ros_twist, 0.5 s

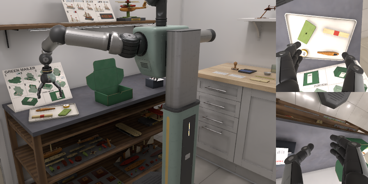R 381 -305 936, 17 33 -93, -38 89 25, 46, tips 0 -33 145, 23 31 147, 0 31 147, -23 31 147. L 568 482 930, 0 0 -100, 35 94 0, 115, tips 0 67 146, 23 -65 147, 0 -65 147, -23 -65 147. Base. Camera -913 1050 1423, 71 -64 -31, -67 -74 -1

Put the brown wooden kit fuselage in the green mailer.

right_twist: {linear: {x: -0.001, y: 0.000, z: 0.000}, angular: {x: 0.00, y: 0.00, z: 0.00}}
right_gripper: {position: 0.046}
right_thumb: {thumb_x: 0.000, thumb_y: 0.000, thumb_z: 0.000}
right_index: {index_x: 0.000, index_y: 0.000, index_z: 0.000}
right_middle: {middle_x: 0.000, middle_y: 0.000, middle_z: 0.000}
right_ring: {ring_x: 0.000, ring_y: 0.000, ring_z: 0.000}
left_twist: {linear: {x: 0.063, y: 0.023, z: -0.031}, angular: {x: 0.00, y: 0.00, z: -1.26}}
left_gripper: {position: 0.083}
left_thumb: {thumb_x: 0.000, thumb_y: -0.018, thumb_z: 0.000}
left_index: {index_x: 0.000, index_y: 0.035, index_z: 0.000}
left_middle: {middle_x: 0.000, middle_y: 0.035, middle_z: 0.000}
left_ring: {ring_x: 0.000, ring_y: 0.034, ring_z: 0.000}
cmd_vel: {linear: {x: 0.000, y: 0.000}, angular: {z: 0.000}}
